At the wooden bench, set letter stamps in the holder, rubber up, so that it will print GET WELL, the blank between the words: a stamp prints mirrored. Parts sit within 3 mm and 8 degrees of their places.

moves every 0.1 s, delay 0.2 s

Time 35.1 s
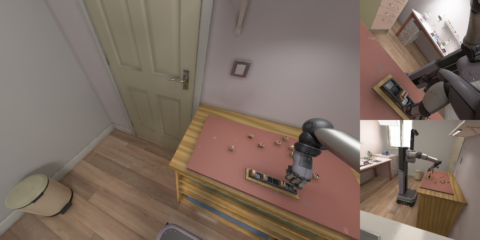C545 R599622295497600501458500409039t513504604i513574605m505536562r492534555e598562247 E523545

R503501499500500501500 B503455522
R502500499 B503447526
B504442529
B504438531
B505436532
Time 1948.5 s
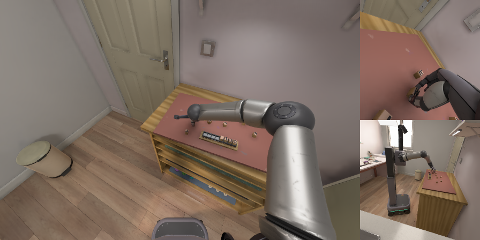C548 R516636368500600500526500597009t513524604i513552605m505537559r492534553e559556300 E500548

R503480496499500499500t500505499i500496499r500501498
R509472490498501499500t500503499i500497499m500500499
R521469480495503497500i500498499m500500501r500501500
R536472468492504496500t500502499i500498499m500500502r500500502e531481477
R547481458489506494500t500502500i500499500m500499503e538485472
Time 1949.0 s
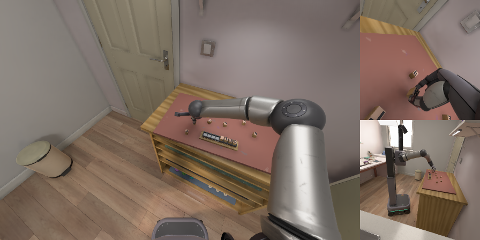C548 R518630367501600499526501596009t513524604i513553605m506537555r492535550e560553298 E500548

R554492452487507494500t500503500i500497499r500499502
R552500453487506494500t501506499i501494498m500500501
R544503460489505495500m500501499r500500499
R530503471492504496500t500504499i500496499
R516502484t500505499i501496499
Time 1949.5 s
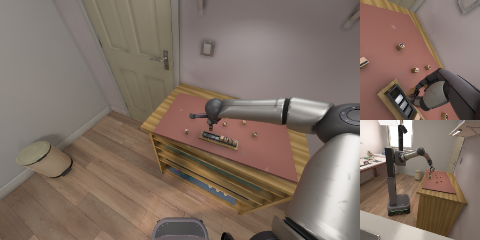C548 R538624349507598483535513593008t513524604i513552605m506536558r492534552e575546287 E500548

Rt500506499i501494499m500500499r500500499
hold
Rm500500499r500501499
Rt500504499i500496499
R499500500t500505499i500495499
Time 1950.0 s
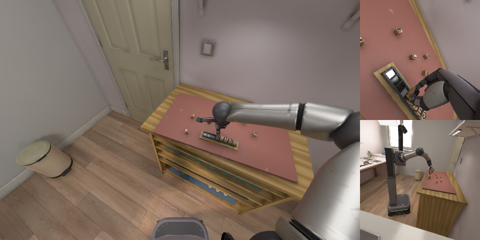C548 R544625343509597478538517591008t513524605i513553605m506537557r492535550e580546282 E500548

R498504500500500499500t501509497i501491497
R498508500501500499500t501513496i502488496m500500499r500500499
R498510499m500500498r500500498
R499509499t501513496i502487496
Rm500500498r500501498
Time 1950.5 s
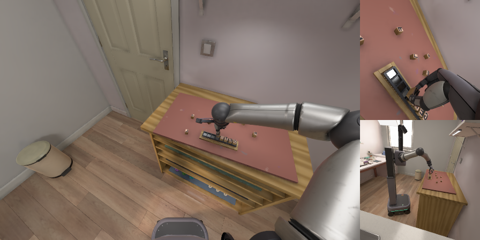C548 R544627344510597478538517591008t513525604i513552605m506537556r492535549e579547283 E500548

hold
hold
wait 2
R498500500501500499500
R498501500502499499500
R498502499502499499500
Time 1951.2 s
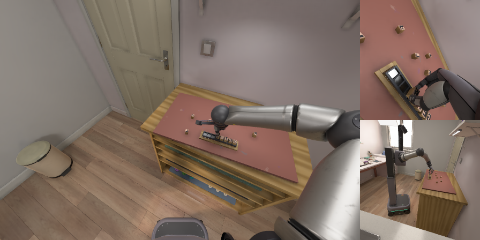C548 R544629344510597478538516591007t513525604i513552605m506537553r492536547e579547284 E500548

R499503499
hold
hold
hold
hold
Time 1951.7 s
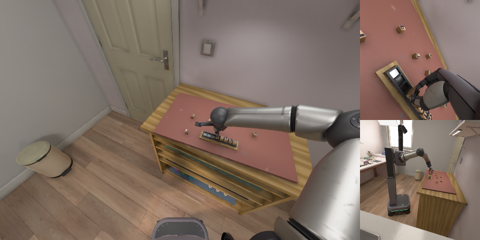C548 R544630344511597480537514592007t513525604i513552605m506537553r492536547e579548284 E500548

R499499500
R499499501
R499500501501500502500
R500500500502501504500
R501500499502501506500
R502500499502501507500
R502501499502502508500
R502501499501502508500
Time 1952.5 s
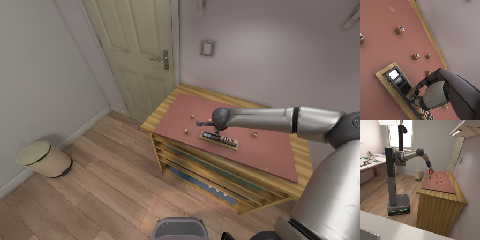C548 R544630344507598482537514592007t513525604i513552605m506537553r492536547e580548283 E500548

R502501499500502508500
R501501499500501507500
R501501499
R500501499499500503500
hold
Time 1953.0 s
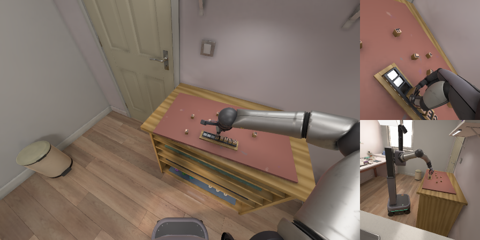C548 R545631344496598483538517591007t513525604i513552605m506537553r492536547e585551280 E500548

hold
hold
hold
R500500499500501500500t502516495i503485494m500501499
R500500499499501500500i503484494
hold
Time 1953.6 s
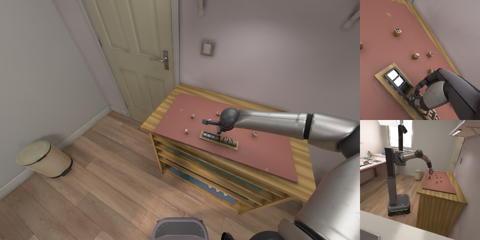C548 R545631344493598482537519591007t513525604i513552605m506537553r492536547e586551279 E500548

R499500500t501518494i502483493
R499501500
Rt502518494i503483494
R499501499501501500500
R499501499
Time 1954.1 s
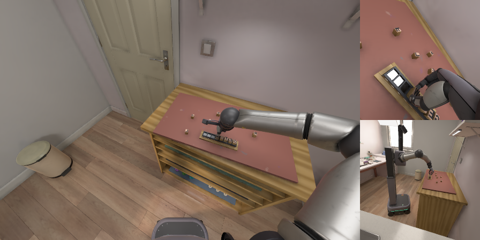C548 R545632344493598481538520590008t513525604i513551605m506538552r492536547e585551279 E500548

R499501499501500500500t502517495i502484494
Rt501516495i501485494
Rt501515496i501486495
Rt501514496i502488496
hold
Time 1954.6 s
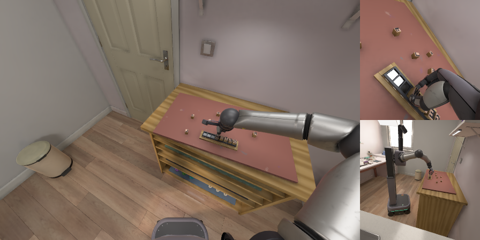C548 R545632344493598482538519590008t513525604i513552605m506538552r492536547e586551279 E500548

Rt502513496i502489496
R499501500
hold
R499502500t501515496i502487496
Rt502518494i503484494
R499502499502500499500t502519494i503483494
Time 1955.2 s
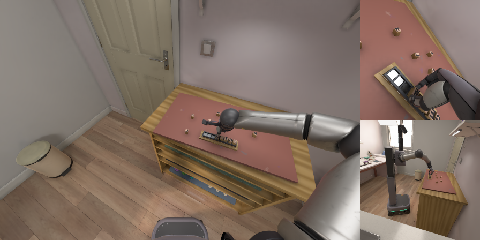C548 R545632344493598482538519590008t513524604i513551605m506538552r492536547e586552280 E500548

R499502498506500497500
R498502497509500496500i502484494
R497502496511500495500t502518494i502485494
R497502496511500496500t502517495i501486495
R498502497509500497500t502516495i501487495
R498502498506500498500
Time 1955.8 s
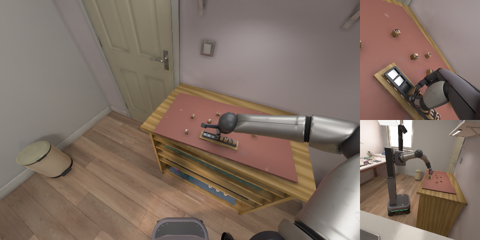C548 R545632343496600491539510592008t513524604i514551605m506538552r492536547e586551279 E500548

Ri502488496
hold
hold
Rt502517495i502486495
hold
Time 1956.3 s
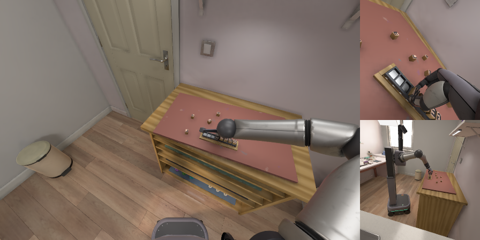C548 R545632343500600500539501592008t513524604i513552605m506538552r492536547e586552279 E500548

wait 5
R499501500t502513497i502489497
Rt501505499i501496499
R499500500t500499500i500501500
Rt500498500i500502500
Rt500497500i500503500
R499499500t500496500i500503500
hold
Rt500499500i499503500m500499504r500499503
Rm500498506r500499504
